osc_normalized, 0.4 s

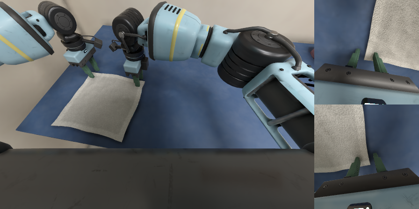R 536 81 15, -3 2 -100, 98 -19 -3, 39. L 589 299 15, -3 0 -100, -98 19 3, 39. Base. Head 0 61. Camera 214 0 374, 48 0 -87, 0 -100 0

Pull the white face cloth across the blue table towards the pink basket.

[-0.007, 0.000, 0.001, 0.001, 0.003, -0.004, 0.38, -0.006, 0.006, -0.001, 0.000, 0.000, 0.000, 0.38, 0.000, 0.000, 0.000, 0.000, 0.000]
